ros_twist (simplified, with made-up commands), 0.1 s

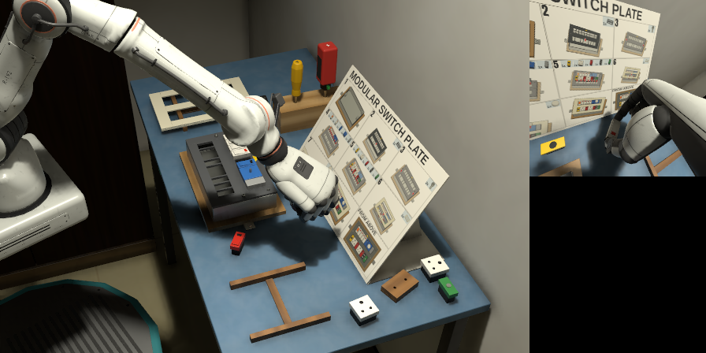R 560 -436 97, 15 21 -97, 48 -87 -12, 22, tips 21 36 176, 23 96 178, 9 62 91, -14 59 81, -31 59 74. Base. Camera -160 -1231 1155, 45 59 -67, 79 -61 -1

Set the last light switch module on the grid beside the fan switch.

twist: {linear: {x: -0.001, y: 0.079, z: 0.044}, angular: {x: 0.24, y: 0.11, z: -0.82}}
gripper: {position: 0.007}
thumb: {thumb_x: 0.000, thumb_y: 0.000, thumb_z: 0.000}
index: {index_x: 0.000, index_y: 0.000, index_z: 0.000}
middle: {middle_x: 0.000, middle_y: 0.000, middle_z: 0.000}
ring: {ring_x: 0.004, ring_y: 0.017, ring_z: -0.010}
little: {little_x: 0.000, little_y: 0.000, little_z: 0.000}
cmd_vel: {linear: {x: 0.000, y: 0.000}, angular: {z: 0.00}}
